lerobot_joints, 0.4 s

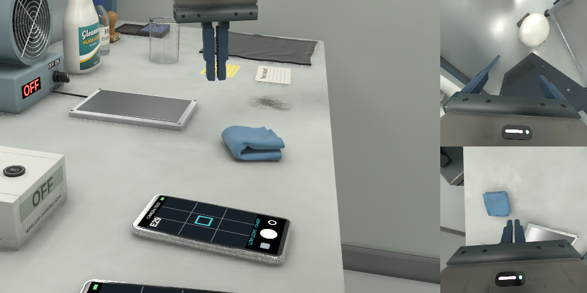R joints -26 78 81 86 -66 105, 353 -702 113, -5 7 -100, 90 -44 -8, 4. L joints 42 0 53 0 -96 0, 725 239 95, 0 0 -100, 0 100 0, 110. Torso joints 929. Camera 771 -126 314, -55 -73 -41, -81 58 7
{"right_j1.pos": -25.8, "right_j2.pos": 77.7, "right_j3.pos": 81.0, "right_j4.pos": 86.0, "right_j5.pos": -66.1, "right_j6.pos": 104.6, "right_grip.pos": 4, "left_j1.pos": 42.5, "left_j2.pos": 0.1, "left_j3.pos": 53.3, "left_j4.pos": 0.0, "left_j5.pos": -95.7, "left_j6.pos": 0.0, "left_grip.pos": 100, "t1.pos": 928.8}

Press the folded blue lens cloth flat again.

{"right_j1.pos": -24.0, "right_j2.pos": 77.6, "right_j3.pos": 80.1, "right_j4.pos": 86.5, "right_j5.pos": -68.2, "right_j6.pos": 103.2, "right_grip.pos": 6, "left_j1.pos": 42.5, "left_j2.pos": 0.1, "left_j3.pos": 53.2, "left_j4.pos": 0.0, "left_j5.pos": -95.7, "left_j6.pos": 0.0, "left_grip.pos": 100, "t1.pos": 928.8}
